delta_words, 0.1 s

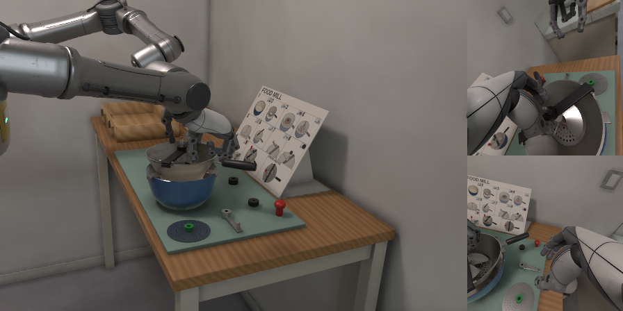R -45 329 916, -12 91 39, 96 1 28, 45, tips 14 20 134, 26 81 135, 7 81 136, -11 43 71. L -131 365 1128, 1 100 0, -94 0 35, 44, tips 14 -21 134, 25 -81 135, 7 -81 135, -11 -44 70. Base. Camera 560, 1 34 94, 100 -4 0

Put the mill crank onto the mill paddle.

R right 1 down 7 away 4 tipnear 2 cw 9 open 1t500500500r500500500 L left 1 up 22 away 3 tipnear 2 ccw 3 open 1t500501500i500500500m500500500r500500500 B500500500
